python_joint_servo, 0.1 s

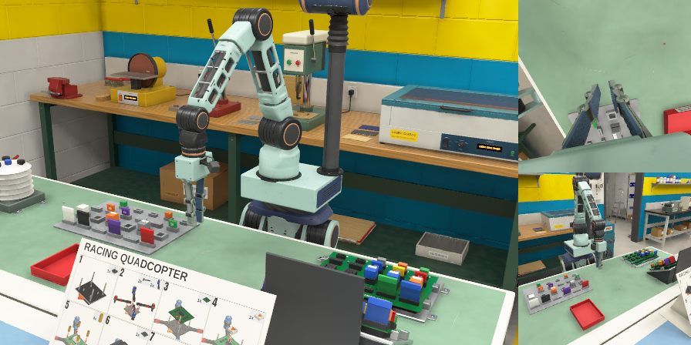R joints 18 16 11 121 -4 44 -96, 420 -55 111, -1 0 -100, 100 2 -1, 22. Torso joints 371. Base. Camera 1628 828 744, -83 -47 -32, -50 87 2
arm.servo_j([0.306, 0.272, 0.184, 2.107, -0.066, 0.776, -1.668])
arm.gripper.move(0.022)
torso.move(0.371)
base.move(0.000, 0.000, 0.000)

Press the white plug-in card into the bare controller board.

arm.servo_j([0.395, 0.307, 0.151, 2.049, -0.070, 0.796, -1.788])
